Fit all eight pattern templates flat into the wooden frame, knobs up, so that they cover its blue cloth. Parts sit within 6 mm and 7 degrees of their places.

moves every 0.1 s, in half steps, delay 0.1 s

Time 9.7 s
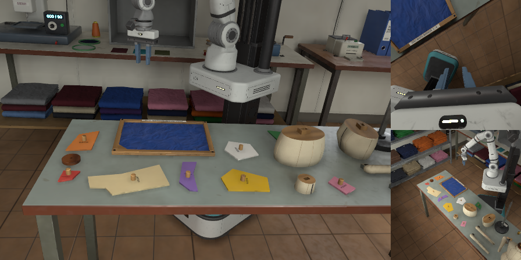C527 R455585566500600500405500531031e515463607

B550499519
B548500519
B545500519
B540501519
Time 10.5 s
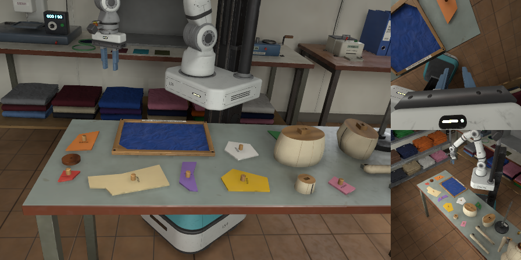C527 R430585541500600500405500530031e488463582

B506503513
hold
hold
R500500500
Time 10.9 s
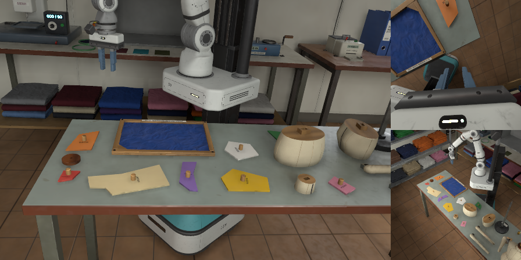C527 R429585539500600500404500529031e486463579

hold
hold
R498506470500514500500 B500500500
R494516436500530500500
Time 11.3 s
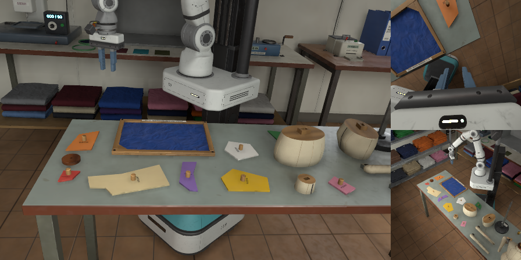C527 R429585538500600500405500530031e486463579

R492524404500542500500
R491526389500550500500
R491526382500552500500
R490528380498554501500
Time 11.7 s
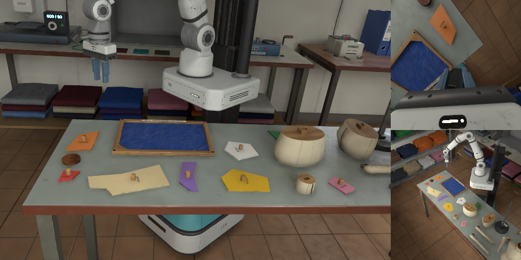C527 R428590517500600500419500559031e479468567

R490528380498554501500
R490528380498554501500
R489528379498554501500
R490528380498554501500
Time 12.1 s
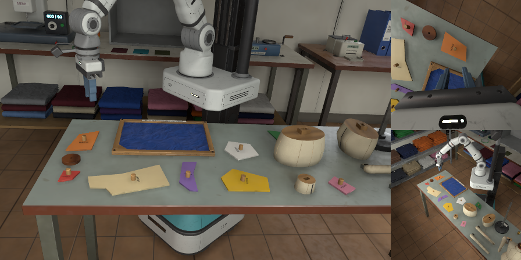C527 R426596491500600500449499586031e473478550

R490528380499554498500
R490528380497554499500
R489528379498554501500
R491530382498554501500
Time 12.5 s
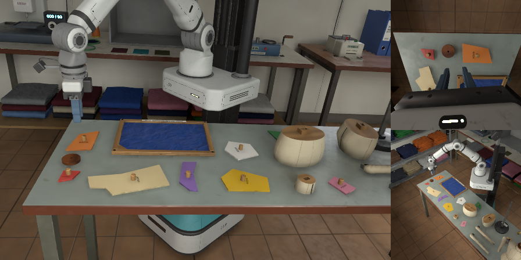C527 R424602465500600500487500599031e468493534

R490538390498550501500
R491544406498542501500
R493550441498526501500
R496550476
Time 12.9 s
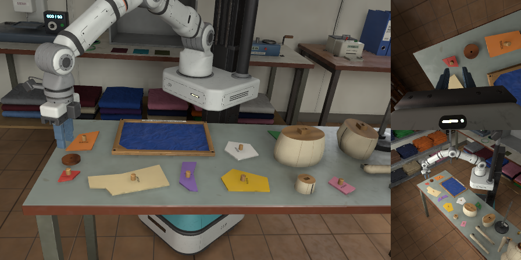C527 R422611443500600501521499598031e466514519

R497530495498502501500
R499510498
hold
hold
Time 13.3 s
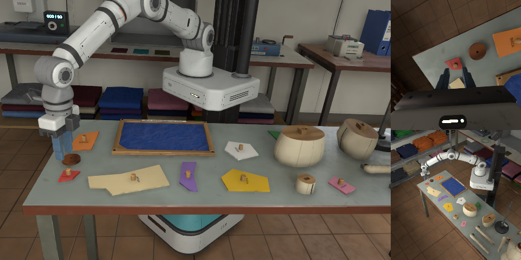C527 R422617442499600500523500597031e465521516

hold
hold
R499498503
hold
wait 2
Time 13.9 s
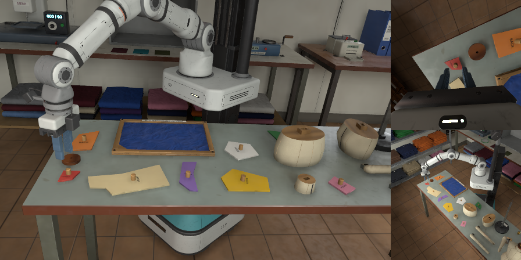C527 R421617442499600500523500597031e465521516

R503522498
R507544495
R507550495
R505542497
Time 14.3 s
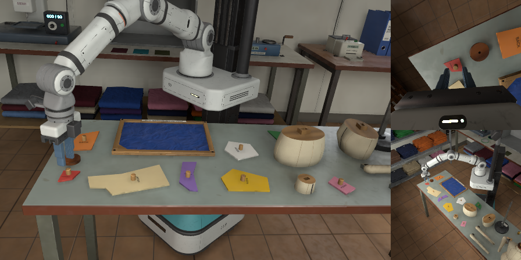C527 R422623441499600500523500597031e465523515

R504538499
R502534499
R500520500
hold
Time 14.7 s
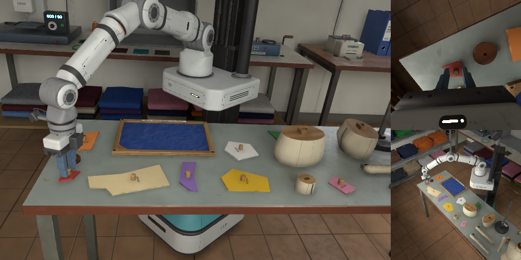C527 R423631441500600500523500597031e464528513

hold
R501500502499500498469
hold
hold
hold
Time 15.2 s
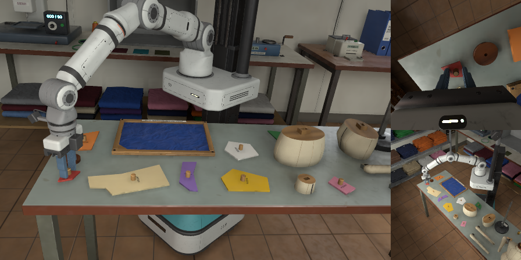C527 R423631441500600500523500597028e464529513

hold
hold
hold
hold
R507468503500494500500
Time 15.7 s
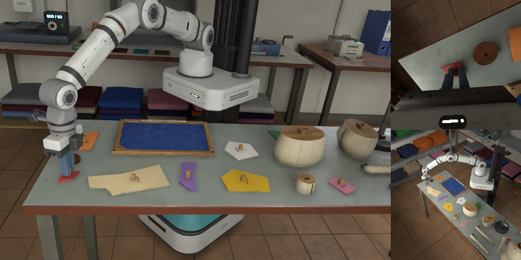C527 R423631441500600500523500597012e464529513

R516440509500484500500
R538446520500464500500
R560474531503442501500
R573490535503432501500
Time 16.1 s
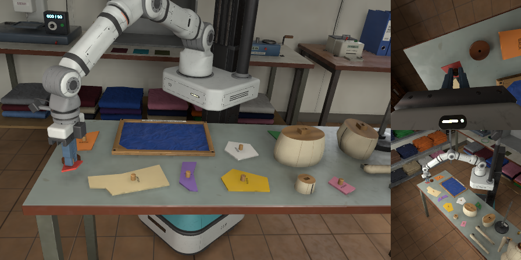C527 R427622443500600499509501600012e467520516

R574492536500432500500
R572494538499432498500
R571494536502430499500
R573494535502430499500
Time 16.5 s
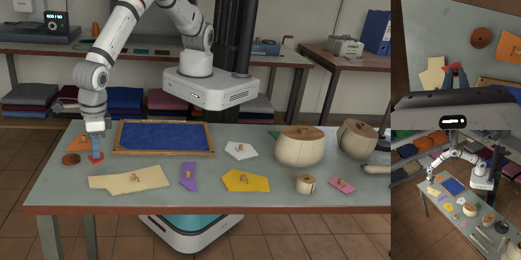C527 R442621451500600499459501591012e475506519

R571494536502432499500
R571494536500432500500
R571494536500430500500
R571494536502430499500
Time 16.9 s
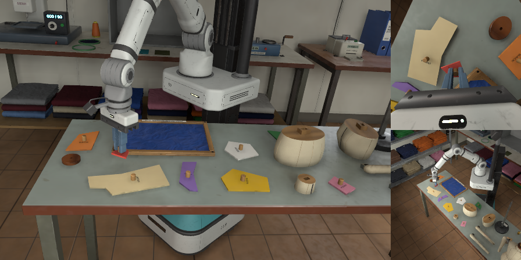C527 R458620458500600500419500559012e483497523

R571494536502432499500
R573494535500432500500
R571494536500430500500
R571494536502430499500
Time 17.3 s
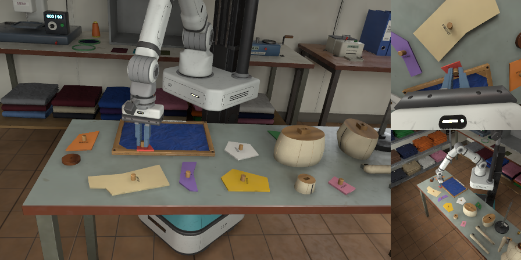C527 R474618465500600500401500511012e491490526

R570494534502432499500
R571494536500432500500
R571496536500430500500
R571494536502430499500
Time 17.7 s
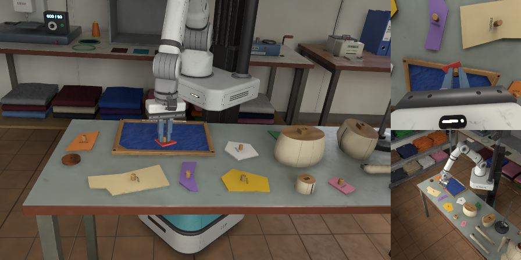C527 R489617473500600500408499460012e500485530

R572494533502432499500
R570494534500432500500
R570496534500432500500
R568504535502434499500
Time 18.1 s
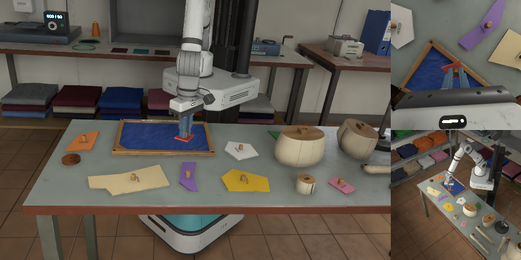C527 R505616480499600500441499420012e508481534

R562518530502440499500
R540534519501460497500
R518544509499482498500
R505532504
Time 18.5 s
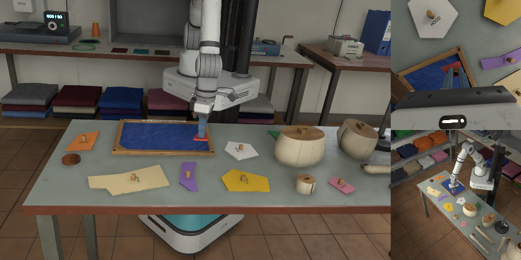C527 R517620486500600500479500402012e515481534

R501510502500500500500
hold
hold
hold
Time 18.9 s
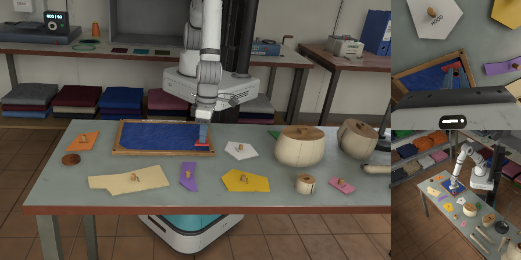C527 R518624487500600500481500402012e515483531

hold
R501512502500498500500
R504524502500496500500
R504524502
R503514501
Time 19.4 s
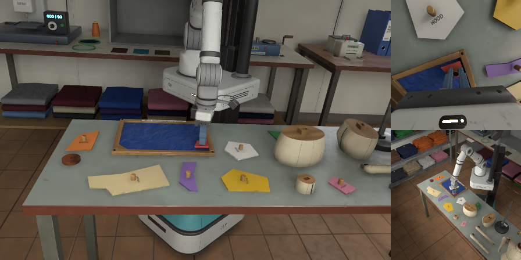C527 R518627487500600500482500402012e516485530

R503506498
R505504494
R505504497
R503504498
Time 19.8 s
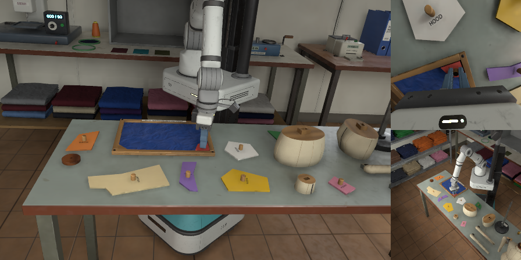C527 R519629487500600500482500402012e516486528

hold
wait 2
R500500500500500500518
hold
hold
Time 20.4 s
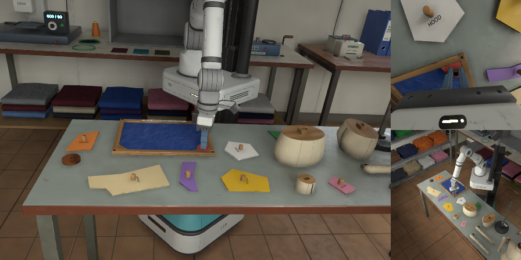C527 R520629486500600500482500402012e517487527

hold
hold
hold
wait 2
R495468496500504500500
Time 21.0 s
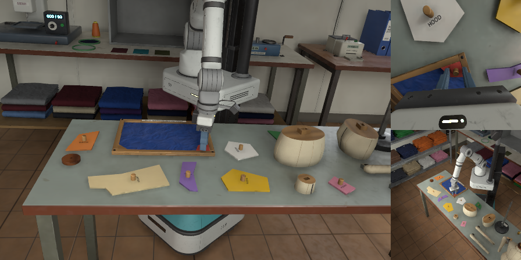C527 R520629486500600500482500402030e517487527

R485438486500510500500
R456442457500532500500
R426464427500552500500
R410478412500562500500
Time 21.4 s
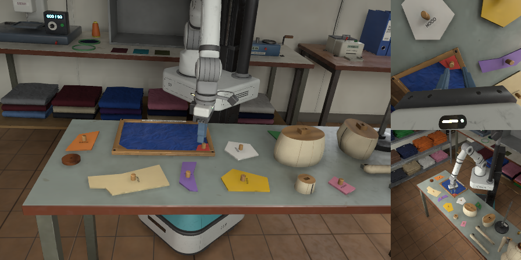C527 R515620482500600500471500404030e513482532

R408480413500564500500
R409480414500564500500
R410480412500564500500
R410480412498564501500
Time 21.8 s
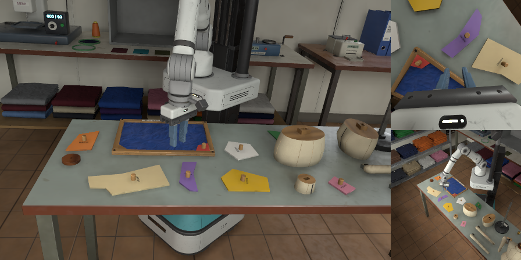C527 R493615461501600500427501432030e500490525

R409482414499562503500
R413490417499560503500
R420502424498556501500
R449526450498536501500
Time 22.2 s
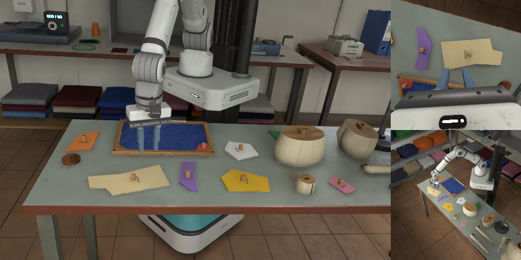C527 R476612445500600500406500467030e493498519

R478544479500516500500
R497532495
R499510498
R500500500498500501500
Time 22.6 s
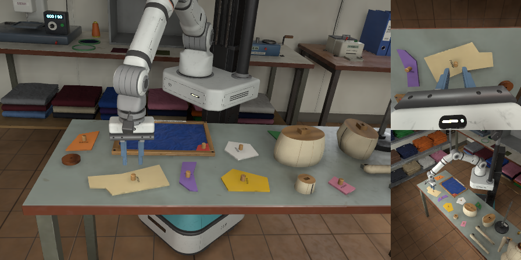C527 R468618438500600501401500484030e489508513

hold
hold
R502518506
R503536508
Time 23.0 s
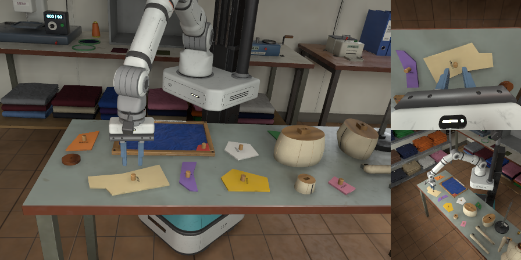C527 R468618438500600500401500484030e489508513

R502542506
R501536504
R501534502
R500530500
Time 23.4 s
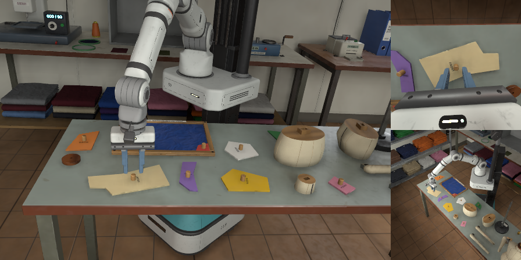C527 R469627440500600500401500484030e488512511

R500518500
hold
R500498500
R500500500500500500470
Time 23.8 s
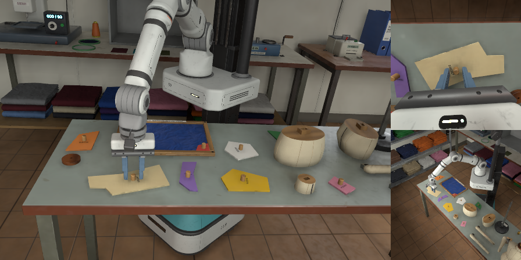C527 R469631440500600500401500484030e488514510

hold
hold
hold
hold
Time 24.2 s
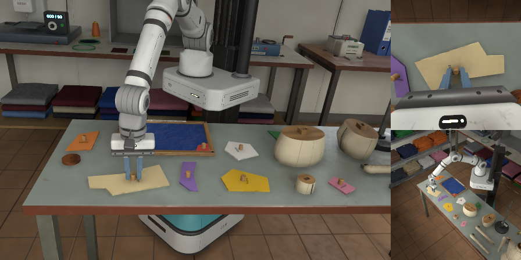C527 R469631440500600500401500484015e488514510

hold
hold
hold
R505468507500496500500
R512440521500490500500
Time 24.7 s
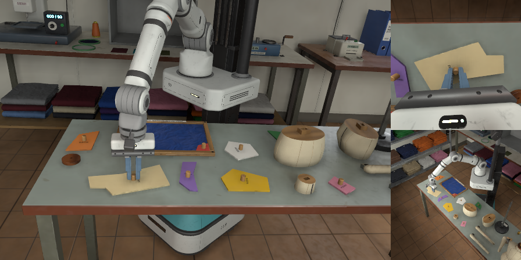C527 R469630440500600500401500484013e488514510

R533442558498472501500
R552468593498454501500
R562482610498444501500
R561484613500442500500
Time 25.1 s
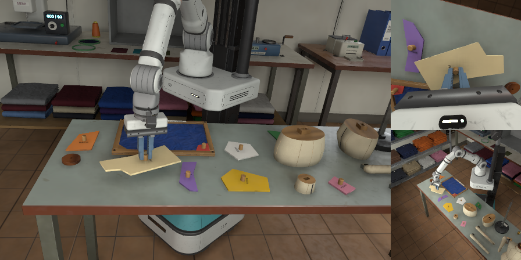C527 R477621454499600498408498460013e492499519

R561486613500442500500
R561488613501444502500
R563488612499444503500
R562488610499442503500
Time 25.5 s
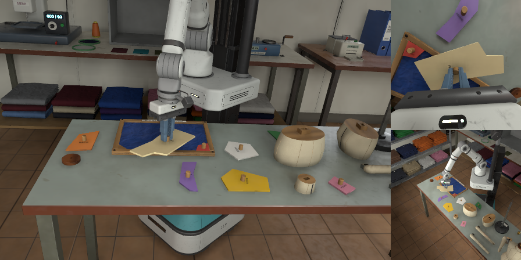C527 R490618478499600497434497425013e499484531

R562488610501442502500
R561488609501444502500
R555498601501450502500
R546512585501458502500
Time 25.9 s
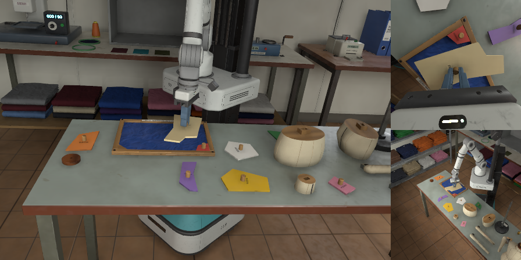C527 R504616501498600496471495404013e507474544

R528532551500474500500
R512542521500490500500
R502530506
R501510502500500500500
